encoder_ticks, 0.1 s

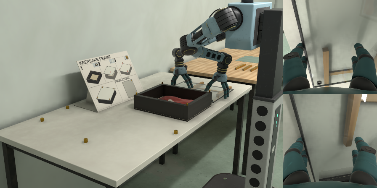R joints 61 19 -92 65 76 -74 -132, 470 -99 829, -16 1 -99, -99 0 16, 112, tips 18 -66 131, 19 66 131, -19 67 131, -19 -67 131. L joints 59 -9 -118 94 48 -77 -61, 226 -98 829, 16 0 -99, 99 1 16, 112, tips 19 66 131, 19 -66 131, -19 -66 131, -19 66 131. Torso joints 813. Base. Camera -552 1831 1446, 55 -78 -30, -82 -57 0
2737,2259,1005,2782,2909,1203,549,112,18,-66,131,19,66,131,-19,67,131,-19,-67,131,2720,1951,706,3122,2590,1172,1350,112,19,66,131,19,-66,131,-19,-66,131,-19,66,131,813,0,0,2048

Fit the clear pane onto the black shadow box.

2734,2275,1004,2800,2909,1203,547,103,18,-62,132,19,67,131,-19,66,132,-19,-61,133,2719,1939,711,3102,2595,1172,1338,101,19,66,132,19,-60,133,-19,-61,132,-19,67,131,813,0,0,2048
